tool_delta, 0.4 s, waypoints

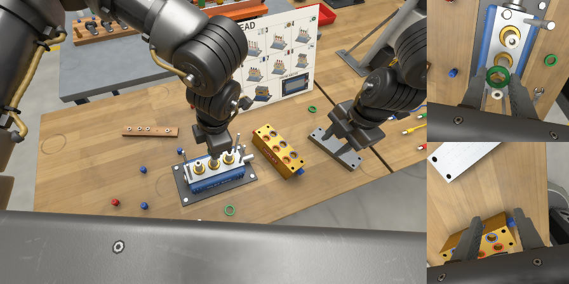R 327 479 265, 0 100 0, 34 0 -94, 44. L 0 466 246, 0 100 1, 34 1 -94, 31. Base. Head 3 60. Camera 620, 0 87 50, 100 0 0

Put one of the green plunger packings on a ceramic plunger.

R500500500 L500510510500500500470 B500500500
